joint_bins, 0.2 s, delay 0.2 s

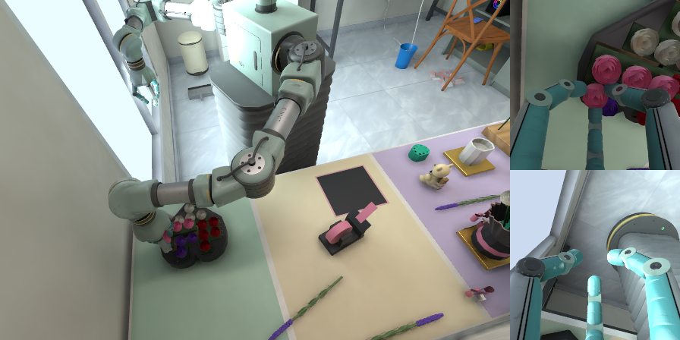R joints 91 62 -93 123 -125 106 52, 406 -300 149, 0 0 -100, -90 43 0, 34, tips 0 -25 147, 22 13 146, -22 12 146. L joints 79 35 -81 67 -133 107 -153, 608 279 88, 0 -1 -100, -87 -49 1, 24, tips 0 21 146, 17 -10 146, -17 -10 146. Torso joints 333. Base. Camera 530 705 791, -31 -54 -78, -82 57 -6

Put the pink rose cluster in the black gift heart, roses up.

128 128 128 128 128 128 128 62 128 128 128 128 128 128 128 128 128 126 127 128 127 128 126 128 17 128 128 128 128 128 128 128 128 128 128 128 128 128
